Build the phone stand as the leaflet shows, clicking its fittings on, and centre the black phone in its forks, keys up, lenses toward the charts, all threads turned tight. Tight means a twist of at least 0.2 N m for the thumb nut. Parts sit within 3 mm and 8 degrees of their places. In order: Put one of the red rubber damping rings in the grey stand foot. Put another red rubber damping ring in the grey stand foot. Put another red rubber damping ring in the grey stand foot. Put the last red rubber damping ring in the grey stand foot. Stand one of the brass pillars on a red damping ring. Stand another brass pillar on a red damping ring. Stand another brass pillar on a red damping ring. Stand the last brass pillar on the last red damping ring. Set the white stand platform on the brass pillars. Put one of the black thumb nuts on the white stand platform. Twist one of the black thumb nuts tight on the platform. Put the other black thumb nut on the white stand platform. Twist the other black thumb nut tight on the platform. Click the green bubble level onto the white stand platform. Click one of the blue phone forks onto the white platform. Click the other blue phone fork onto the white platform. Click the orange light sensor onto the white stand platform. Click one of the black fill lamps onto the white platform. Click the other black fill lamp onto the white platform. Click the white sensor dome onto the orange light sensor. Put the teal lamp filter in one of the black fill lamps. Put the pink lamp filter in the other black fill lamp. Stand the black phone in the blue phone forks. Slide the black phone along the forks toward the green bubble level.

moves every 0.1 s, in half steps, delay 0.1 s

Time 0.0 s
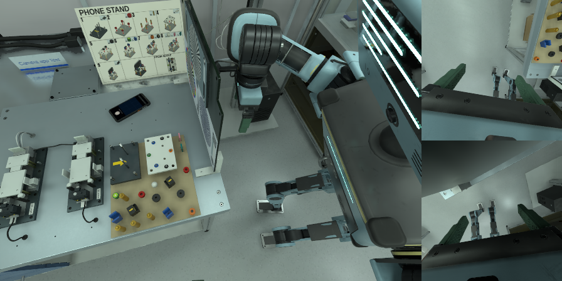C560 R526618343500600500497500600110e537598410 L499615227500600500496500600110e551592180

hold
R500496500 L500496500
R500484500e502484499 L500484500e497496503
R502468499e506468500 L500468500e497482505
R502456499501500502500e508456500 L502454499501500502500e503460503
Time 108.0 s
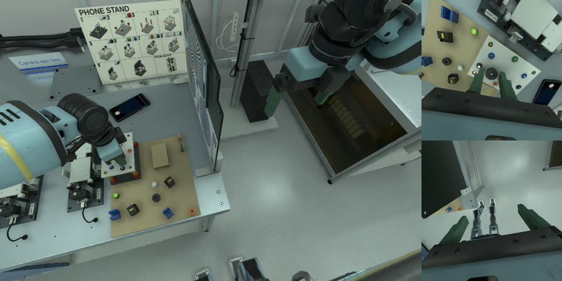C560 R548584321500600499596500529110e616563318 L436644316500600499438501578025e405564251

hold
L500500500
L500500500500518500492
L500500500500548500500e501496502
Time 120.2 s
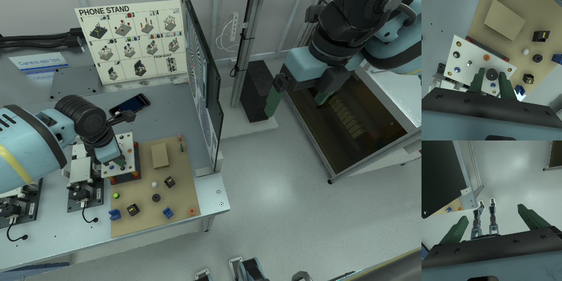C560 R548584321500600499596500529110e616563319 L436645317501600501566500425032e404567250

L500498500500386500500e502494499
L500500500499386498500
L500500500499386498500
L499504498498386499500e503496503
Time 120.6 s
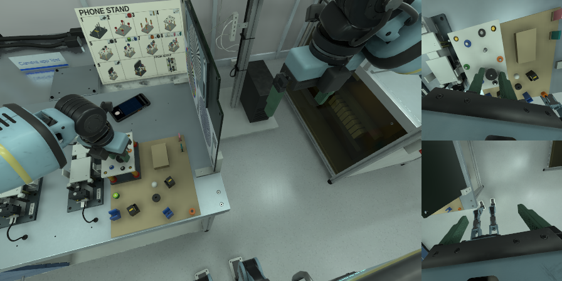C560 R548584321500600499596500529110e616563318 L436644317500600501600500499032e404566250

L500500500498386501500
L501498502500386500500
L500500500499384498500e501496502
L499500498499386498500
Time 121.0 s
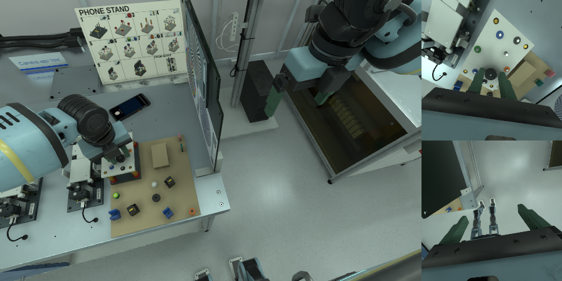C560 R548584322500600499596500529110e616563318 L436644317500600500566500575032e404565251

L500498500500386500500
L500500500500386500500e503492503
L500500500499386498500
L500500500499388498500
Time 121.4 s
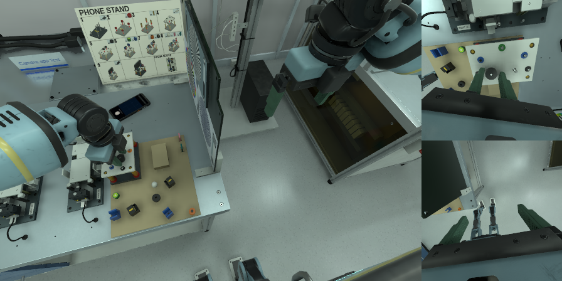C560 R548584321500600499596500529110e616563319 L436644317499600500488500599032e405564251

L500500500500402500500e502494501
L500500500498422501486
L500498500500454500500
hold
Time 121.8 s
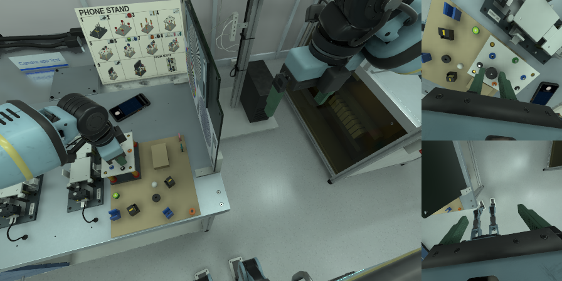C560 R548584321500600499596500529110e616563319 L436644316499600499436500577025e405563251

L500500500500498500500
L500500500500506500500
L500500500500532500492
L500500500500562500500
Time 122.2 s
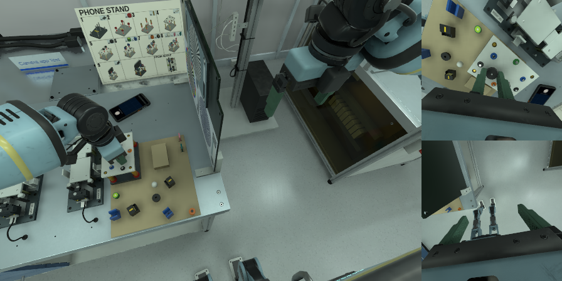C560 R547584321500600499596500529110e616563319 L436644316499600499443500582024e405564251

L500502500500588500500e500500500
L498502501500606500500
L499502502502612499500
L499502502502614501500e498504499
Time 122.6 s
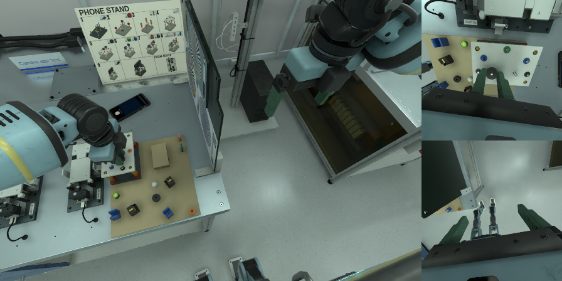C560 R548584321500600500596501529110e616563319 L437644316499600499512501599024e405565251

L499502502502614501500
L499502502502614499500
L499502504502614499500e499502498
L499502504502614499500
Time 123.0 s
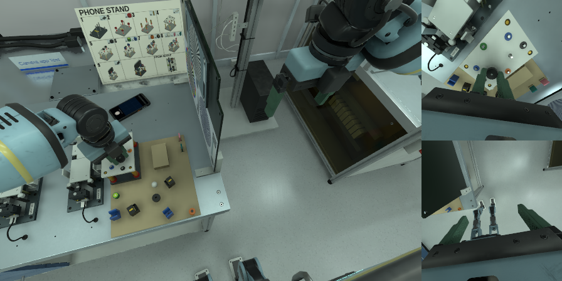C560 R548583321500600500596500529110e616563319 L436644316499600500583501556024e404565250

L499502504502614499500
L501502504502614499500e498504499
L501502504502616499500
L502500506502616499500
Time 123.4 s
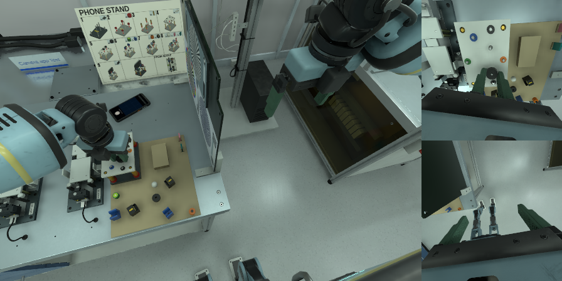C560 R547584321500600499596500529110e616563319 L436644316500600500597500475024e404566250

L502500506502614499500e500502500
L503502505504614499500
L503502503504614499500
L503502503502614499500e500502500
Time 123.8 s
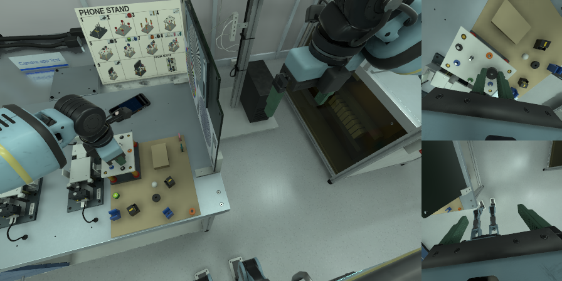C560 R547583321500600500596500529110e616563319 L436644316501600500545499411024e403568250

L505500503502614501500
L505500503502614499500
L505500503502616499500e500502500
L504500501502616499500
